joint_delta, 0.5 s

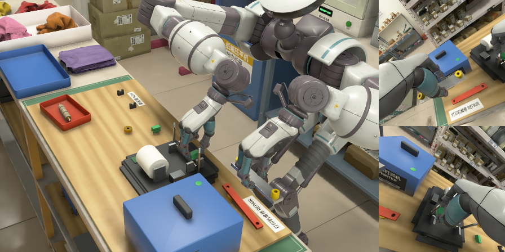R joints 145 9 -97 107 68 -90 103, 675 198 958, 4 -1 -100, 99 -9 4, 11, tips 22 37 153, 24 82 155, 9 55 79. L joints 126 84 -66 119 80 -80 34, 653 441 1034, 0 0 -100, -100 1 0, 25, tips 21 -35 156, 31 -81 157, 4 -81 157. Torso joints 276. Base. Camera 1303 1101 1815, -46 -68 -57, -84 54 3

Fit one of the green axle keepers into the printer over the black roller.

R491500495506490502508489t502513497i501489497m500500500 L500500500500500500500485t500462488i499517495m502518493 B500500500
